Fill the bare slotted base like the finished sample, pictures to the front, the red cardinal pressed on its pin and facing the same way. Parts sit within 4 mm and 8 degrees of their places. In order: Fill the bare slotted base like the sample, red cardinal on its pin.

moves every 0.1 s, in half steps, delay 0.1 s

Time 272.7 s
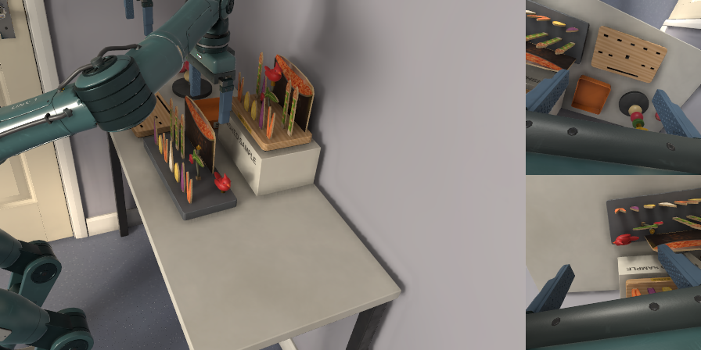C537 R485624462500600501444500583110e459581392 L432619549501600500444500583110e358578548

hold
B501498500
B503494500
B506488500
B509482500
B512476500
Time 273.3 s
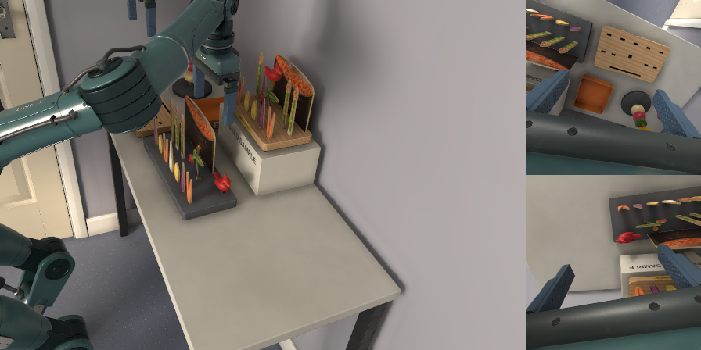C537 R488624460501600501444500583110e461581390 L435619547501600500444501583110e360578546

B515471500
B517468500
B518466500
B518465501
B518465501
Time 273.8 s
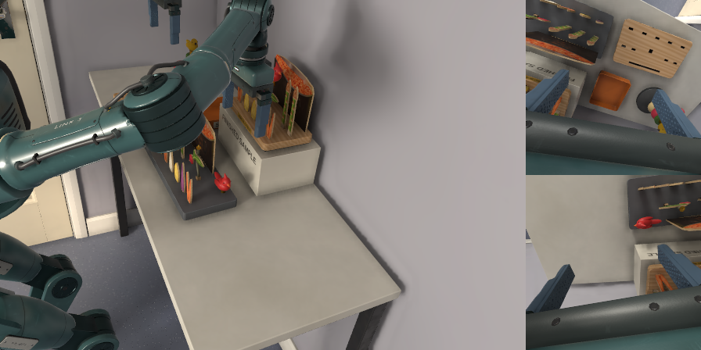C537 R504624451501600501444500583110e476581382 L451619538501600500444500583110e375578538

B517465500
B516467500
B515471500
B513476500
B510481500
